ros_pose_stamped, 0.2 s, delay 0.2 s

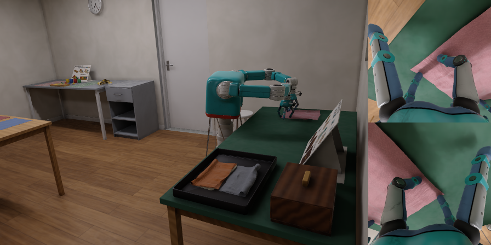R 450 -26 15, 1 0 -100, -98 20 -1, 49, tips 0 -30 123, 95 0 109, 0 33 124, -96 0 109. L 502 184 15, -1 0 -100, 98 -19 0, 46, tips 0 29 123, 95 0 110, 0 -31 124, -96 0 108. Base. Camera 288 -2124 635, -27 92 -29, 96 26 -8
right_pose: {position: {x: 0.4499, y: -0.0256, z: 0.0150}, orientation: {x: -0.630, y: 0.776, z: -0.003, w: 0.003}}
right_gripper: {position: 0.0491}
right_thumb: {thumb_x: 0.0000, thumb_y: -0.0299, thumb_z: 0.1235}
right_index: {index_x: 0.0954, index_y: 0.0000, index_z: 0.1093}
right_middle: {middle_x: 0.0000, middle_y: 0.0327, middle_z: 0.1242}
right_ring: {ring_x: -0.0960, ring_y: 0.0000, ring_z: 0.1087}
left_pose: {position: {x: 0.5024, y: 0.1835, z: 0.0152}, orientation: {x: -0.771, y: -0.637, z: 0.003, w: 0.000}}
left_gripper: {position: 0.0463}
left_thumb: {thumb_x: 0.0000, thumb_y: 0.0286, thumb_z: 0.1230}
left_index: {index_x: 0.0950, index_y: 0.0000, index_z: 0.1096}
left_middle: {middle_x: 0.0000, middle_y: -0.0311, middle_z: 0.1241}
left_ring: {ring_x: -0.0964, ring_y: 0.0000, ring_z: 0.1084}
base: {forward: 0.0000, left: 0.0000, turn_left: 0.000}

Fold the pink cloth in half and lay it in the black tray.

right_pose: {position: {x: 0.4711, y: -0.0311, z: 0.0437}, orientation: {x: -0.624, y: 0.781, z: -0.003, w: 0.003}}
right_gripper: {position: 0.0732}
right_thumb: {thumb_x: 0.0000, thumb_y: -0.0420, thumb_z: 0.1236}
right_index: {index_x: 0.0970, index_y: 0.0000, index_z: 0.1078}
right_middle: {middle_x: 0.0000, middle_y: 0.0432, middle_z: 0.1230}
right_ring: {ring_x: -0.0960, ring_y: 0.0000, ring_z: 0.1089}
left_pose: {position: {x: 0.5228, y: 0.1785, z: 0.0442}, orientation: {x: -0.778, y: -0.628, z: 0.004, w: 0.000}}
left_gripper: {position: 0.0717}
left_thumb: {thumb_x: 0.0000, thumb_y: 0.0420, thumb_z: 0.1230}
left_index: {index_x: 0.0970, index_y: 0.0000, index_z: 0.1079}
left_middle: {middle_x: 0.0000, middle_y: -0.0422, middle_z: 0.1233}
left_ring: {ring_x: -0.0966, ring_y: 0.0000, ring_z: 0.1086}
